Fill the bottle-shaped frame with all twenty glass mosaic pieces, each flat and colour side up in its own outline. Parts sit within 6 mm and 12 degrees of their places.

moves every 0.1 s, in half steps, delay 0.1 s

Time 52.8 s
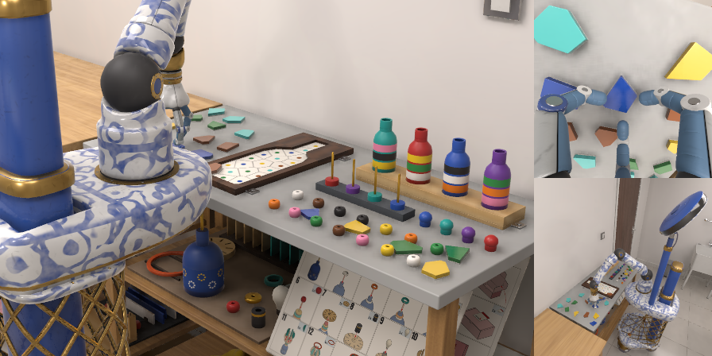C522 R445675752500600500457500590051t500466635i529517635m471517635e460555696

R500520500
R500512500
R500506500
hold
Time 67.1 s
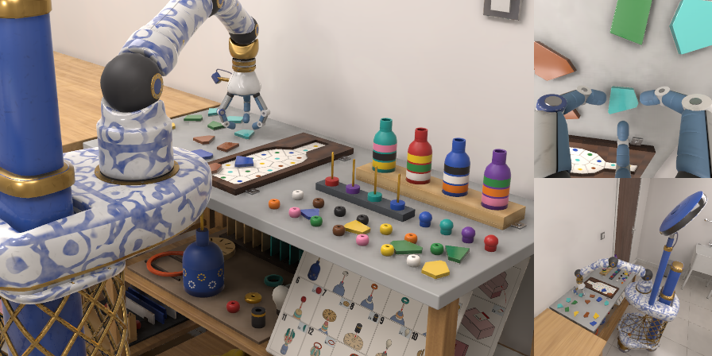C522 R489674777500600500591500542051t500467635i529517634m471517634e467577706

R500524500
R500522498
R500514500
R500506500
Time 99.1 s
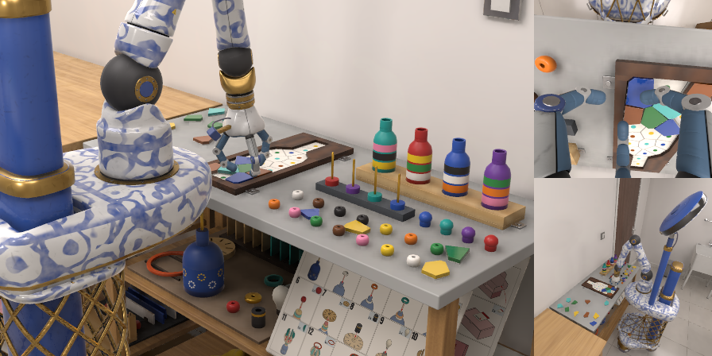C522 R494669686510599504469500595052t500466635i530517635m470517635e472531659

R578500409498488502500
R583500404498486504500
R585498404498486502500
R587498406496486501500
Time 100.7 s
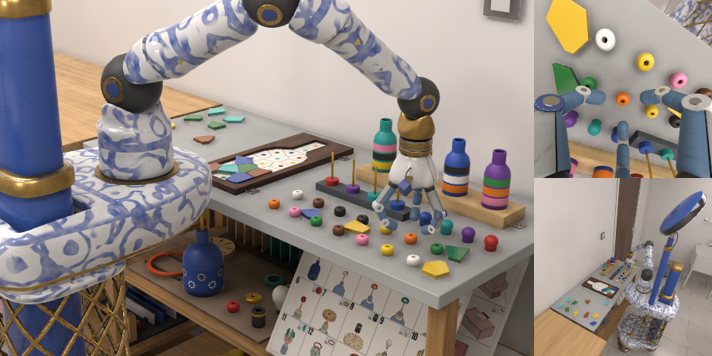C522 R572671612501600502434499575052t500466635i530517635m470517635e504561598

R586512446496488499500
R559508465498492500500
R533504482
R513500496
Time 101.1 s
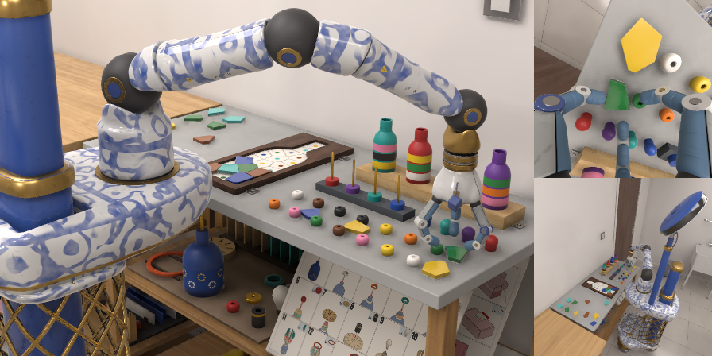C522 R587673602499600501430499571052t500466635i530517635m470517635e512577597

hold
hold
hold
hold
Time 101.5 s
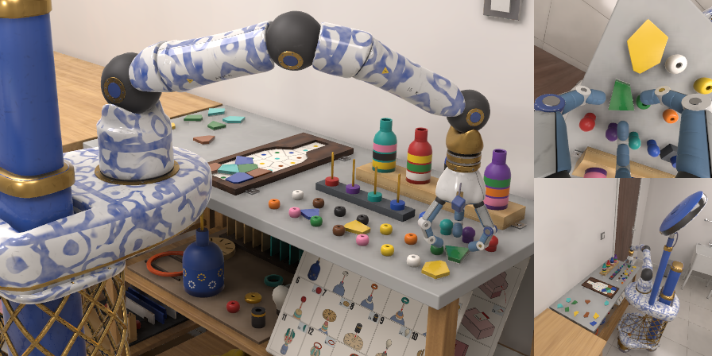C522 R588673601500600500429500571052t500466635i530517635m470517635e513578598

R502500502
hold
hold
R500498500
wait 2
R500502500t500505497i495498497m504498497
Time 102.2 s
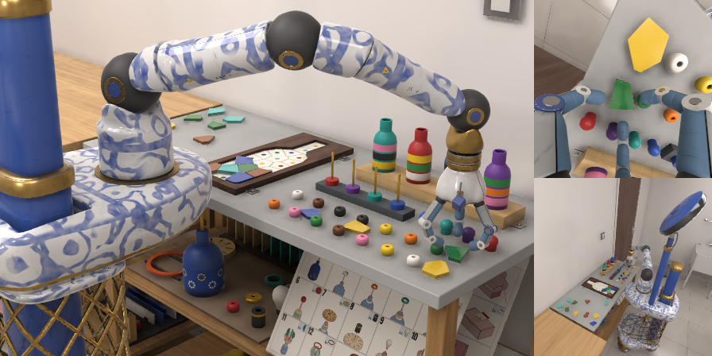C522 R588673602500600500429500571052t500466635i530517635m470517635e513578598

R500506500
R500512500t500503499i499500500m499500500
R500516502t500501499i498499499m502499499
R500520502t500498500i499499500
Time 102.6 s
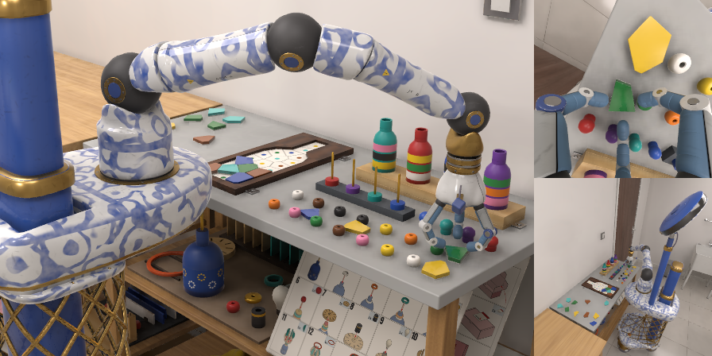C522 R588675602500600500429500571046t500470633i526516633m472516634e513579598

R500522500t500498501i498499499m500500499
R500520498t500501499i496497498m502498498
R500512500t500500501i500499500m501500500
R500506502t500501499i498499499m503498499
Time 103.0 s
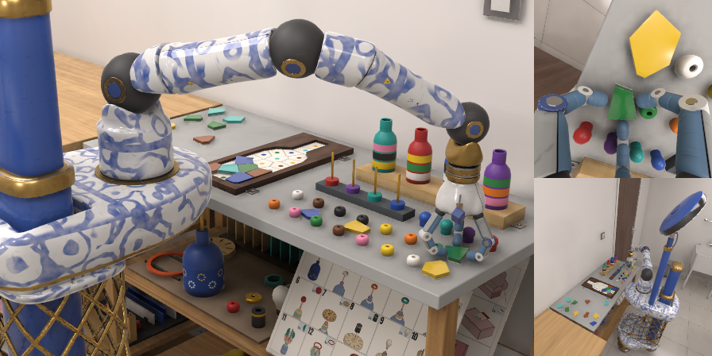C522 R588679602500600500429500571042t500469633i524514632m474515632e514581598

Rt500501499i498499499m503498499
Ri498499499
Rt500498501i502501501m499501501
Rt500501501
hold
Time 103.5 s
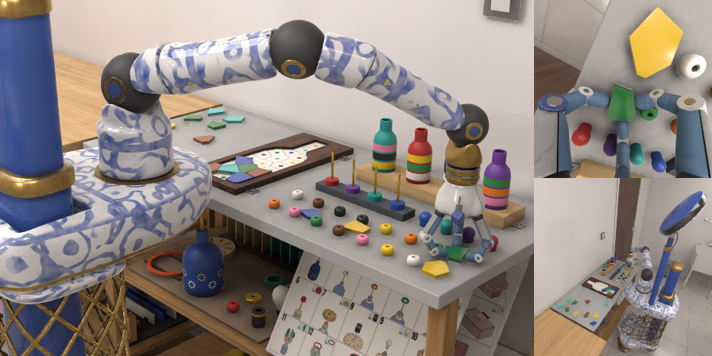C522 R588680602500600500429500571040t500469632i523513632m476514632e515582598

R498500498
hold
hold
hold
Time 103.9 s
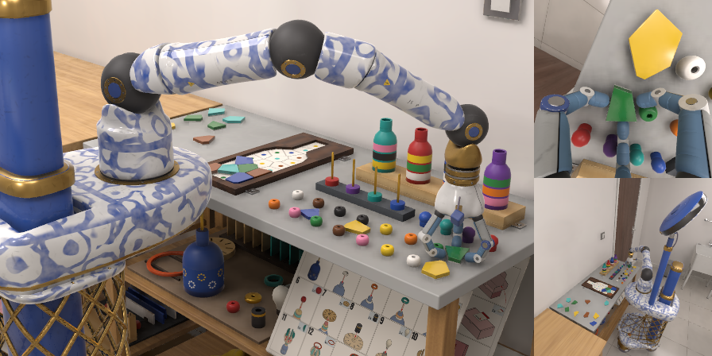C522 R588680602500600500429500571041t500471633i525514632m475514632e514582598

Rt500506500i496498500m504497500
hold
Rt500505500i496498500m504497500
Rt500499499i500500499m501499499
Rt500501498i497498498m504498498
hold
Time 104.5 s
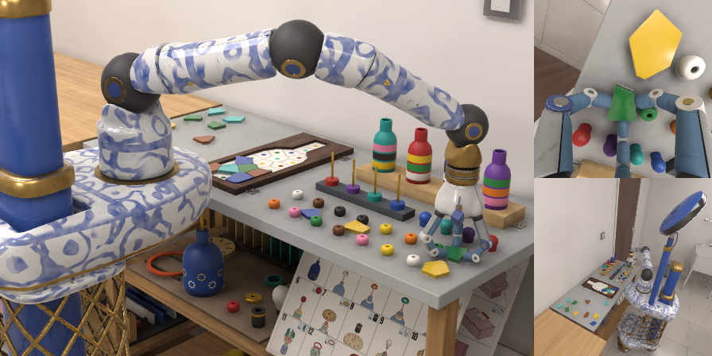C522 R588680602500600500429500571036t500474633i522513632m478513633e514582598

hold
hold
R500494500
R500486500
R500480500
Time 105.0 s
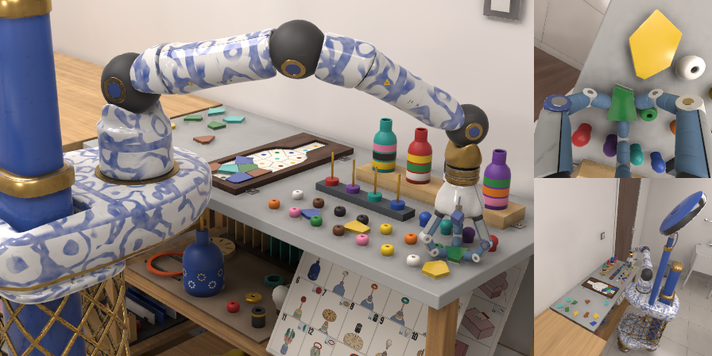C522 R588679602500600500429500571035t500474632i522512632m478513632e514582598

R498478502
R493468505500504500500
R484458512500510500500
R462466531500528498500e474442499
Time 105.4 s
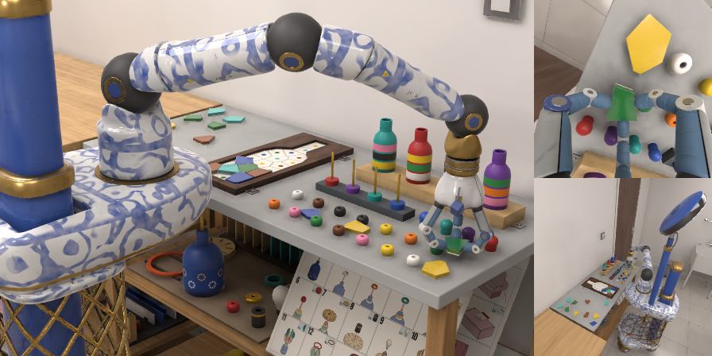C522 R587674602500600500430500572035t500474632i522512632m478513632e513578598

R439482553500546498500
R420494570502560500500
R409498579502568500500m502497498
R405500581502570500500
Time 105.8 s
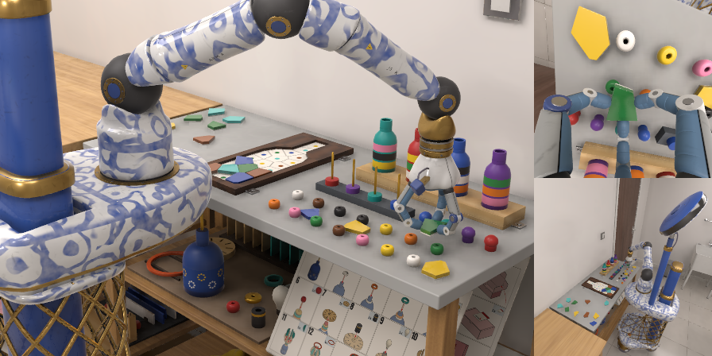C522 R576670613502600500455501589035t500474632i522512632m478513632e507563601

R403498580504572502500
R405498581504572502500
R405500582502572502500
R404500584502572500500
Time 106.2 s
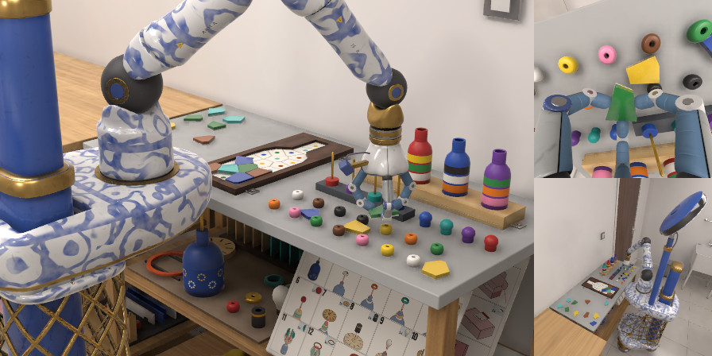C522 R556670630503600501507499600035t500474632i522512632m478512632e500548613

R407500583504570501500
R405500581504572502500
R405500581504570502500
R407498583504566501500
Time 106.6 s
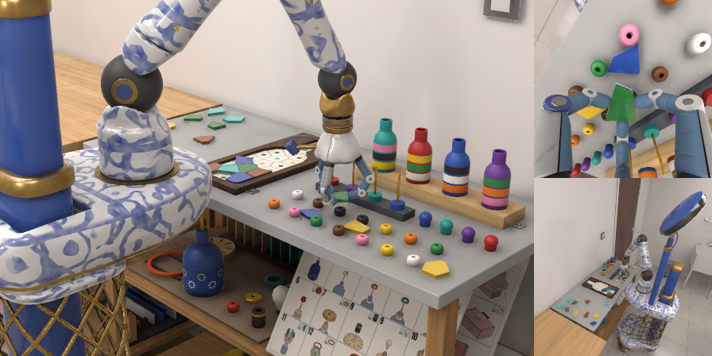C522 R535670648504600501556497583035t500474632i522512632m478512632e492539630

R407498581504560501500
R405500581502544500500
R405502581502524500500i498498499
R407504583502510500500
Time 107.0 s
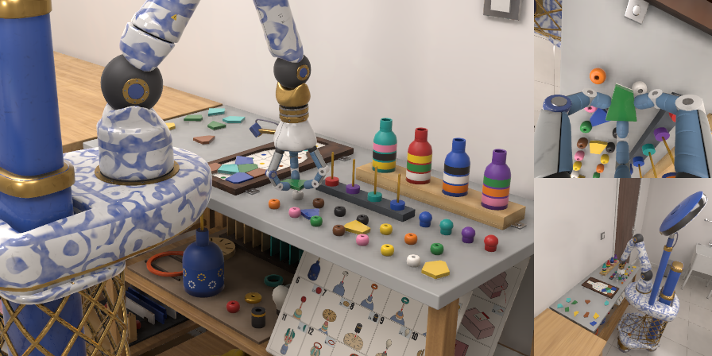C522 R515670666505600501585495552035t500474632i522512632m478512632e482533647

R407506581
R405508581
R407508581
R414510574
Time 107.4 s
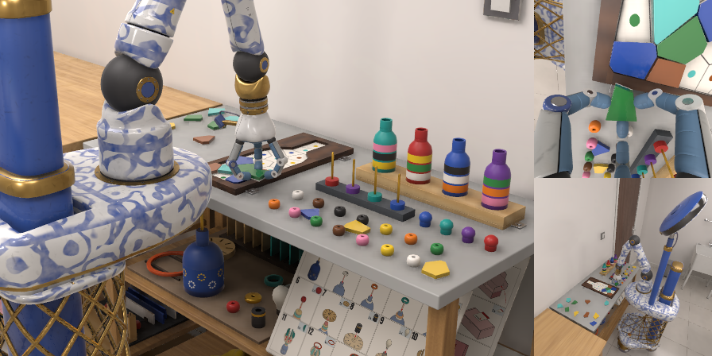C522 R495671683506600502588494548035t500474632i522512632m478512632e471532661

R423510565502498500500
R448506542
R473502523
R491500509
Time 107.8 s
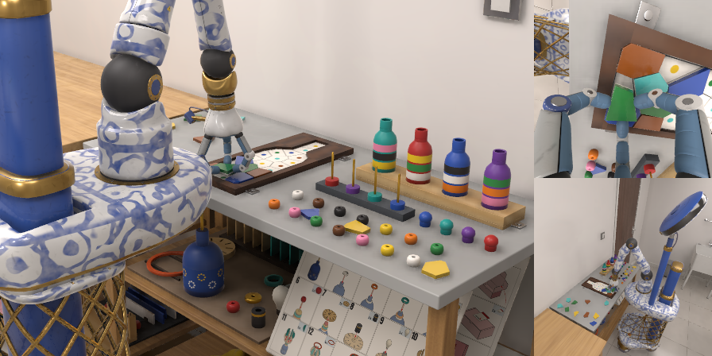C522 R480673697506600502588494548035t500474632i522512632m478512632e461534671

hold
hold
hold
R502502498504498497500
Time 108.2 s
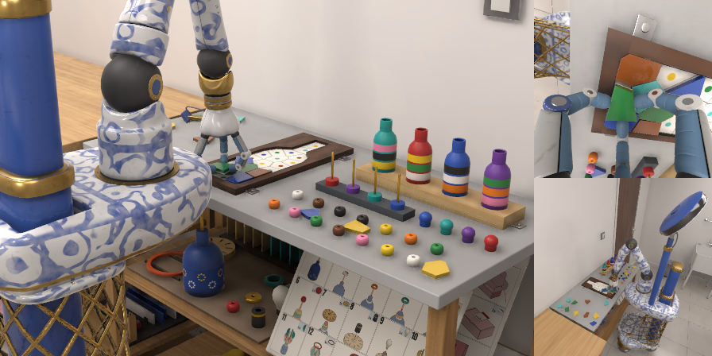C522 R478673698506600502587494548035t500474632i522512632m478512632e460534672

R504506499507498493500
R502506498
R500506500
R502506500
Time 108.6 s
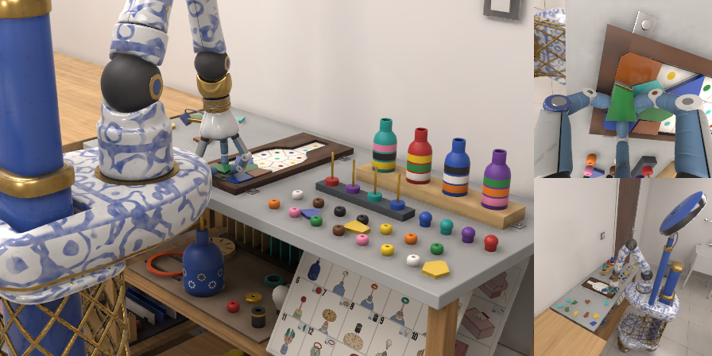C522 R479674698509599505587490549035t500474632i522512632m478512632e459534673

R500504500
R500502500
hold
hold
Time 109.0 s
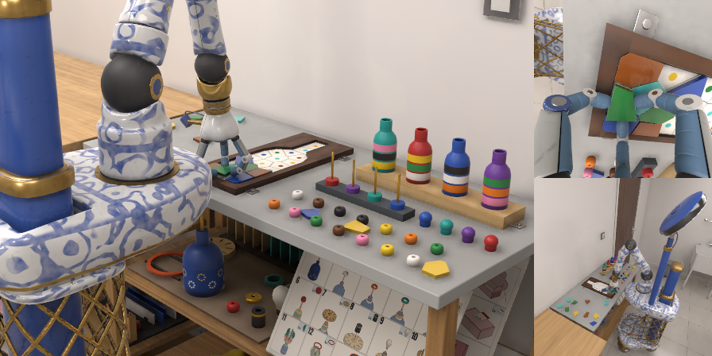C522 R479675698509599505587490549035t500474632i522512632m478512632e459535674

hold
R498500500500498500500t500503499i498498499m502499499
hold
R498498500
hold
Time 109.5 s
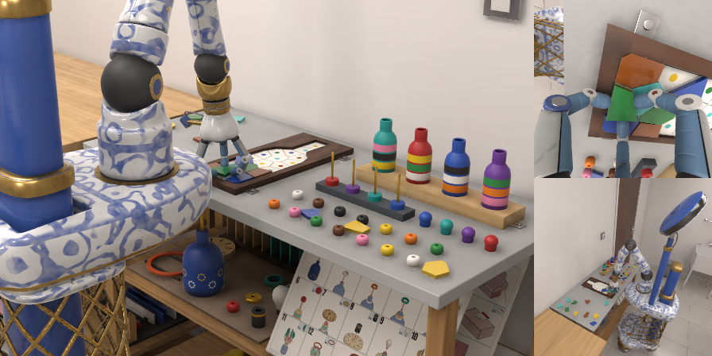C522 R479675698509599505586490549035t500474632i522512632m478512632e459535674

hold
Rt500502499
R500500500i499499500m501499500
Rt500501500
Rt500499500i501500500m499500500
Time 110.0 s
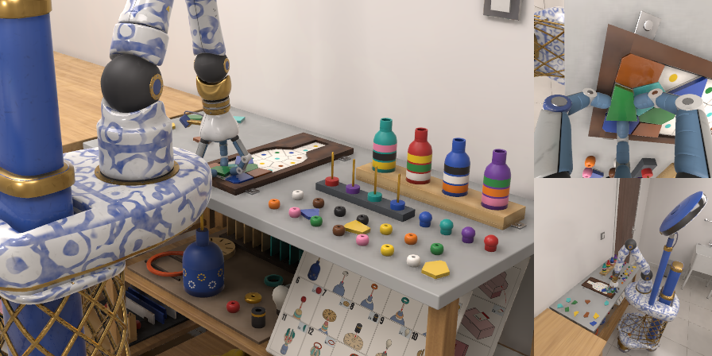C522 R479675698509599505586490549035t500474632i522512632m478512632e459535674

Rt500498500i501501500m499501500
Rt500498500i502501500m498501500
Rt500498500i502501500m498501500
Rt500496500i504503500m496502500
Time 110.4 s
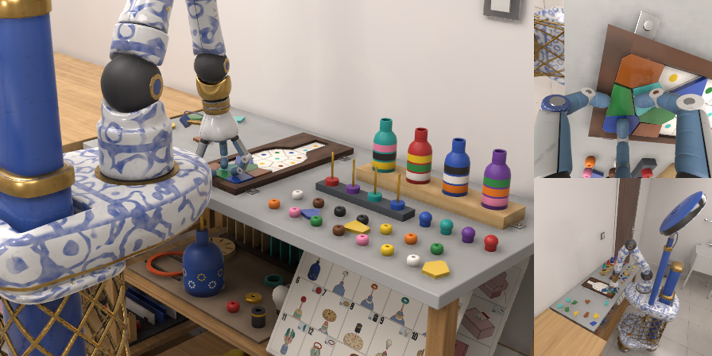C522 R479675698509599505586490549039t500472633i524513632m476513632e459535674

R500494500m497502500
R500490500
R500486500m499501500
R497486506500502500500
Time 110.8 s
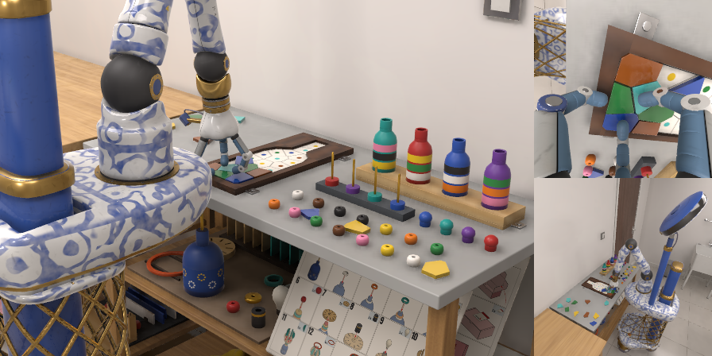C522 R479673698509599506586490549046t500469633i527515632m473515633e459534673

R483484524498510502500
R466484548497518506500
R448490576499530506500
R433496594501540506500e460518541
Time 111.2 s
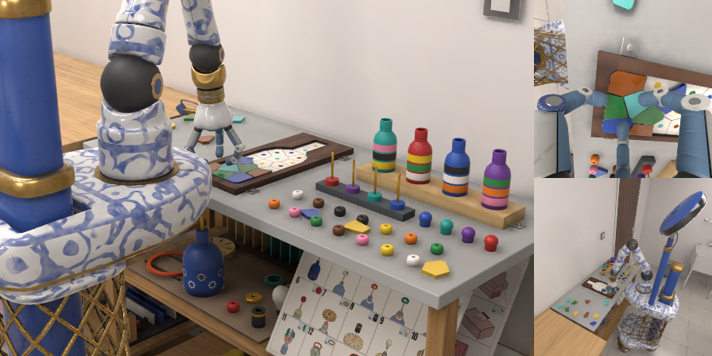C522 R474670705507600504591492541047t500468633i527515633m473515633e455533673

R426500605501544504500e456524547
R426500607501544504500e451528548
R423500609501544504500
R424500607501544504500
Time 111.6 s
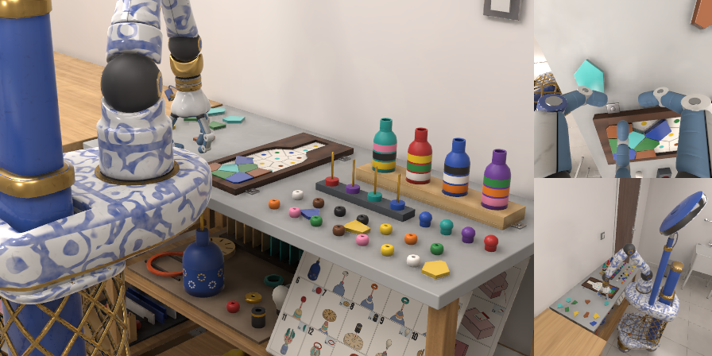C522 R458670728505600502599495509047t500468633i527515633m473515633e445538682

R424502607501542504500
R426506607501542504500
R426510607501544504500
R428512606501544504500
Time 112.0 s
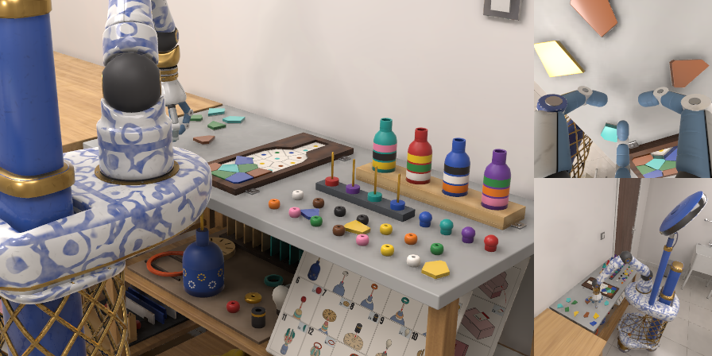C522 R442671751503600500597497477047t500468633i527515633m473515633e433548693

R433510600501542504500
R440510589501536504500
R460508561502524502500
R480506534502514500500
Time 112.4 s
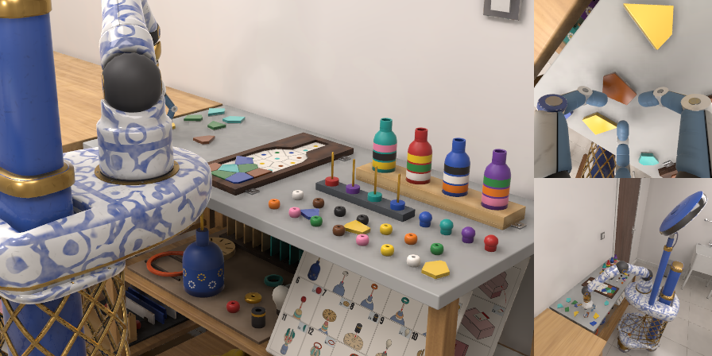C522 R428673771500600499587499451047t500468633i527515633m473515633e425563703

R494500513
hold
hold
hold
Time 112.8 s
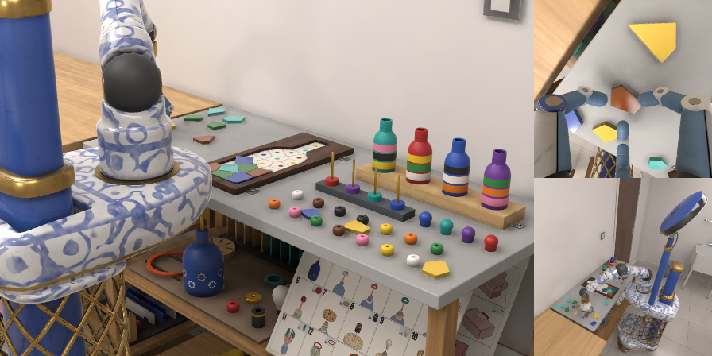C522 R426674774501600500585500447047t500468633i527515633m473515633e423567705

hold
R500500500
R500504500
R502510500500500502500
R502518500
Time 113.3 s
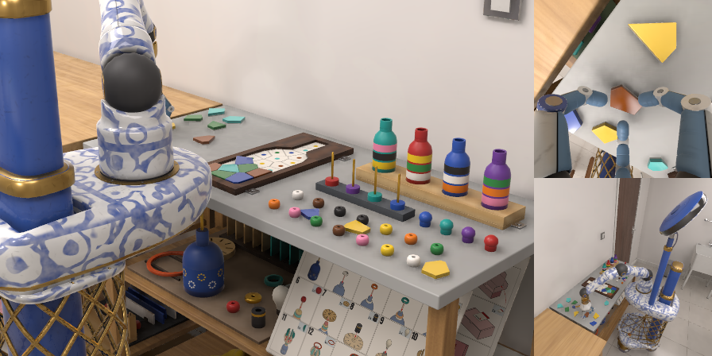C522 R426674774500600500585500447047t500468633i527515633m473515633e423567705

R502524500
R500522500
R500516500
R500510500
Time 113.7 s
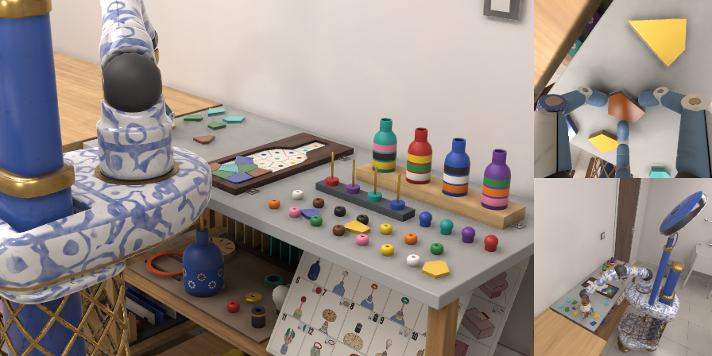C522 R427679774500600500585500447047t500468633i527515633m473515633e424570706

hold
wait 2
Rt500504500i496498500m504498500
hold
Ri496498500m504498500
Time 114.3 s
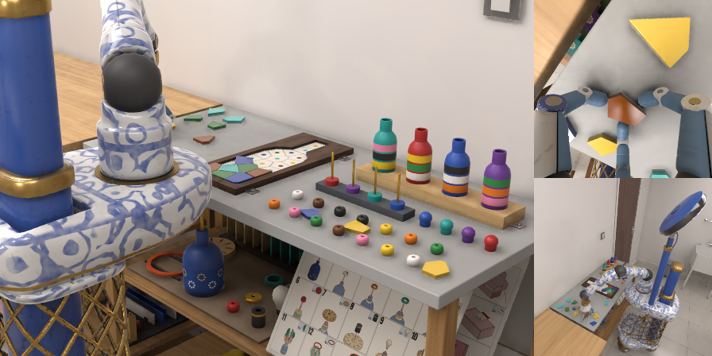C522 R427680774500600500585500447045t500469633i527515632m474515633e424571707

Rt500505500i496498500m504497500
Rt500505500i496498500m504497500
Rt500500499i499500500m501499500
Rt500501498i497498498m503498498
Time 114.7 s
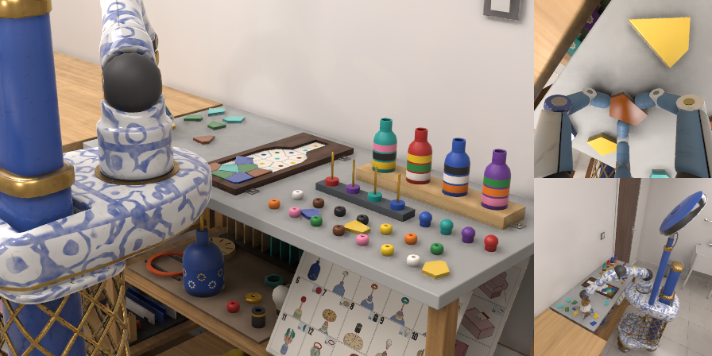C522 R427680774500600500585500447036t500474633i523513633m477513633e424571707

hold
R500494500m503499498
R500486500
R500480498
